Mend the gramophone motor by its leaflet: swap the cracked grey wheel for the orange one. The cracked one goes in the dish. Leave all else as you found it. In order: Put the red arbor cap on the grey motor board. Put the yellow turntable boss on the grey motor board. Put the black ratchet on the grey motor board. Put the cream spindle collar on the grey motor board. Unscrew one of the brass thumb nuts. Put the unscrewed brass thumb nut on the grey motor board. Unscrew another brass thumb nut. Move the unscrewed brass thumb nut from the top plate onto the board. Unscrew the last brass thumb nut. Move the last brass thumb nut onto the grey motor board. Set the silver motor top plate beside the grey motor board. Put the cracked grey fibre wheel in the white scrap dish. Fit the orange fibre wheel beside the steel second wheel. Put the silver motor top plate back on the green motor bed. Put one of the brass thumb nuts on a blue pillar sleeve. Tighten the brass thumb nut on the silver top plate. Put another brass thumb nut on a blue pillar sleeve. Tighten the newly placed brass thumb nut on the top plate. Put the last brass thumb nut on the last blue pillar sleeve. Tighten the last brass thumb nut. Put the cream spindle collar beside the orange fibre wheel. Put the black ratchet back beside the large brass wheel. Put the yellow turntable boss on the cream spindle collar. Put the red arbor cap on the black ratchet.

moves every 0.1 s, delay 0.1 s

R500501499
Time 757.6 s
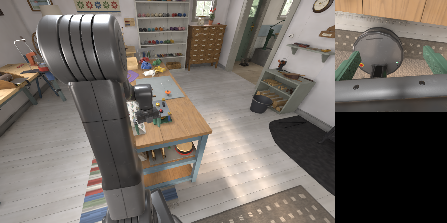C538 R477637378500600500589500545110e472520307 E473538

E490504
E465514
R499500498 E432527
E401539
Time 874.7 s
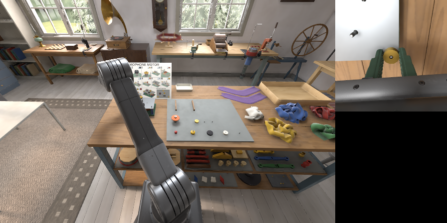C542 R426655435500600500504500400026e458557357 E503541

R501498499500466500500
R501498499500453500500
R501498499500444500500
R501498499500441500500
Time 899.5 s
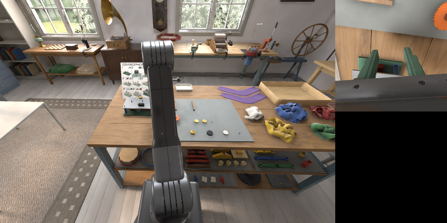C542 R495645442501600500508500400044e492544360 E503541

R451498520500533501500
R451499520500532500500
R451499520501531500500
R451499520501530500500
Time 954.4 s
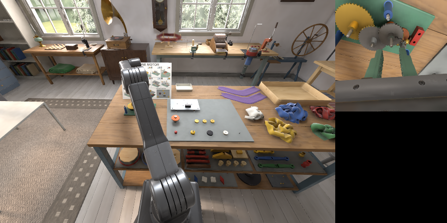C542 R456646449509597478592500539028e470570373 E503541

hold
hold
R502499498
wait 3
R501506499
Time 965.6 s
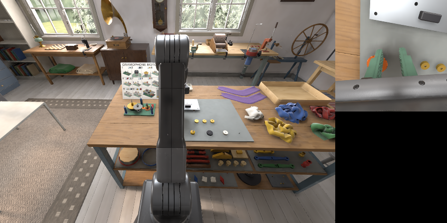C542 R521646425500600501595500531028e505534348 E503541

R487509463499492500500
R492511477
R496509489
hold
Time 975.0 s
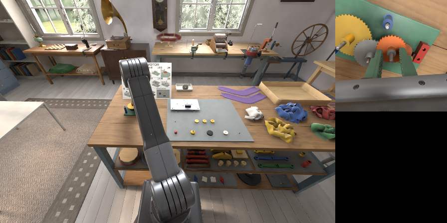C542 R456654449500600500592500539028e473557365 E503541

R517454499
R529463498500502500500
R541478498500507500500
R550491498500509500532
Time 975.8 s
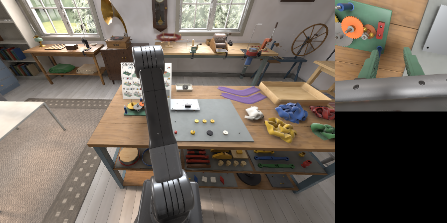C542 R487637448500600500597500525060e491546361 E503541

R553498498500507499500
R553499497500507499500
R552500497500507500500
R552499497500507500500
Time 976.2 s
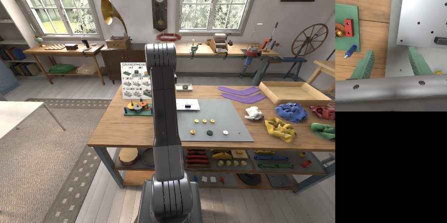C542 R509636448500600500599500515060e501545361 E503541

R552499498500507500500
R551502498500508500500
R550507498500509499500
R542517498500507499500
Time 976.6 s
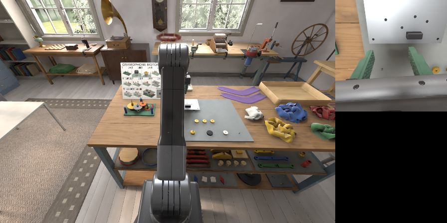C542 R532637447499600500600501503060e511547363 E503541

R529529498
R515533498
R505525499
R501513499
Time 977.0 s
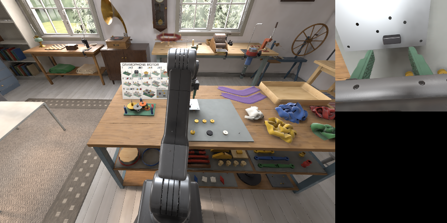C542 R542649447500600500600500499060e516552367 E503541

R500504499
hold
hold
hold
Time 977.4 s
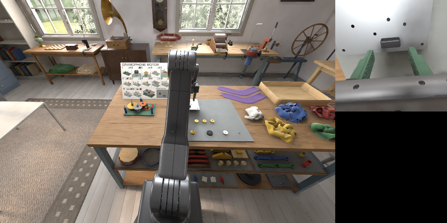C542 R542651447500600500600500499060e516552367 E503541

hold
hold
R499499499
hold
R499499499
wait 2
R499504499
R499510499
R499518499
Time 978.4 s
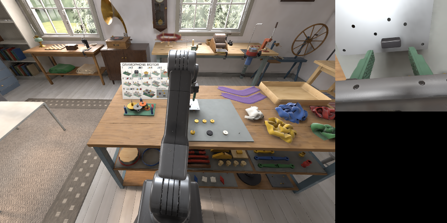C542 R542652447500600500600500499060e516553368 E503541

R500523499
R500525499
R500523499
R500517499
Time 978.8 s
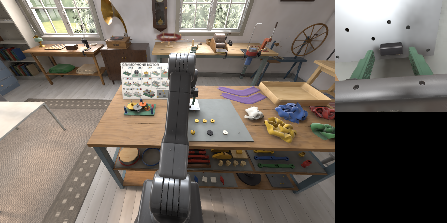C542 R542662447500600500600500499060e516557371 E503541

R500510499
R500505499
hold
hold
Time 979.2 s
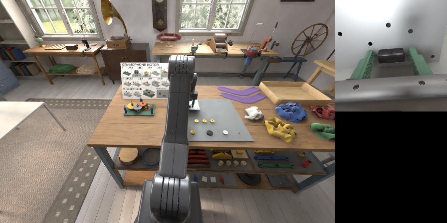C542 R542667447500600500600500499060e516559372 E503541

R499499499500500500460
R499499499500500500460
R500499499500500500460
R500499499
hold
R499499499500500500460
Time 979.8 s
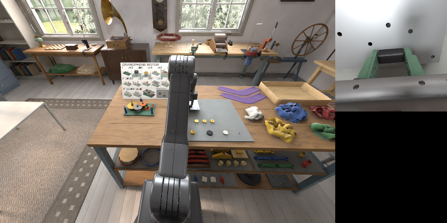C542 R542667447500600500600500499044e516559372 E503541

R499499499500500500490
R500499499500500500490
R500499499500500500490
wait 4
R499493500
R499486499
R497473499
R493462498
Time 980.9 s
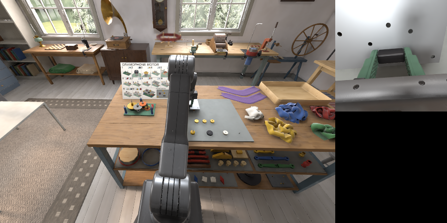C542 R542663446500600499600500499044e516556370 E503541

R484455499
R475455498
R465460497
R458467495
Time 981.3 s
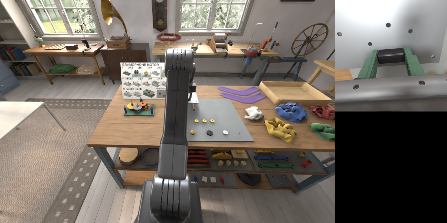C542 R534646446500600500600500499044e510548364 E503541

R452476494
R450483495
R448489495500501501500
R448492494
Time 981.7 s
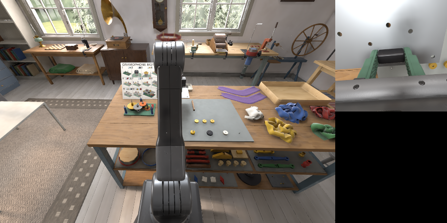C542 R514637444500600500600500499044e500543359 E503541

R448495494
R447497494501500500500
R447498494
R447498494
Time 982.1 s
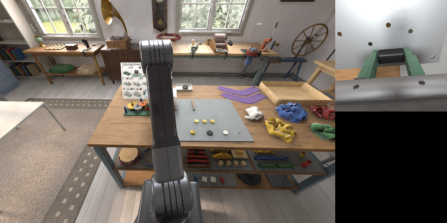C542 R491636442501600500600499498044e490542356 E503541

R448498494
R448498494
R450498495
R455498496
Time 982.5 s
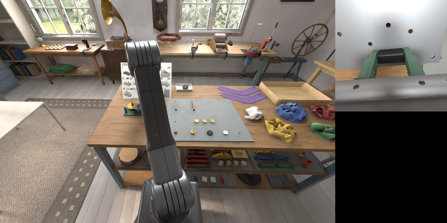C542 R468636440501600500600499498044e480543355 E503541

R467499496501501501500
R480498497
R492497498
hold
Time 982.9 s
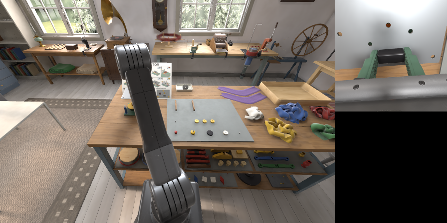C542 R456636439500600500600500497044e475544354 E503541

R500498499
hold
R501499499
R501505498
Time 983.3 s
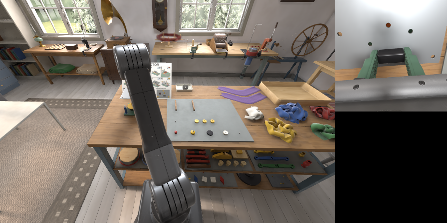C542 R455636439500600500600500497044e475544354 E503541

R501512497
R501520496
R501524495500500500500
R501521496
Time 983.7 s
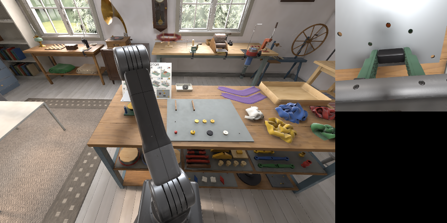C542 R456644438500600500600500497044e474546356 E503541

R500514498
R501508499
R501505499
R501504499
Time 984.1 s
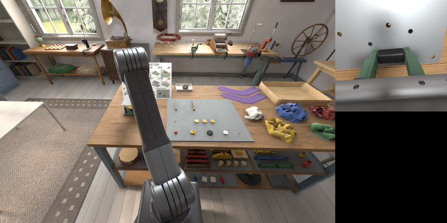C542 R456650437501600500600499497044e474548357 E503541

R500504499
R500504500
R500504499
R500505499
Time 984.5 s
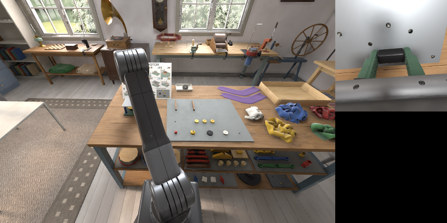C542 R455652437501600500600499497044e473549358 E503541

R500506499
R501506499
R501505499
hold
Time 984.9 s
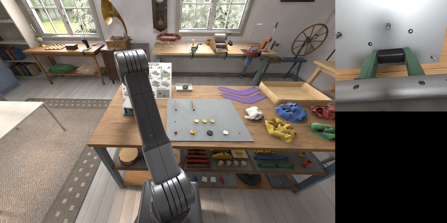C542 R456655437500600500600500497044e473550359 E503541

hold
hold
hold
R500500499500500500514
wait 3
